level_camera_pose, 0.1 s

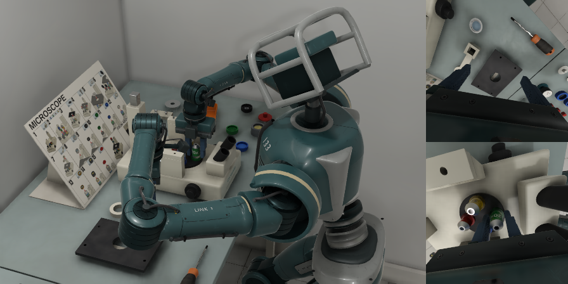R -65 1059 1494, 0 100 0, 95 0 -31, 32. L -167 981 1198, -1 100 0, 6 0 -100, 110. Base. Camera 1161, -1 56 83, 100 1 0
R484765623500600500595500469032 L458745550499600500506500400110 B500500500

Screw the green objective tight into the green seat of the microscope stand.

R484765623500600500599500516032
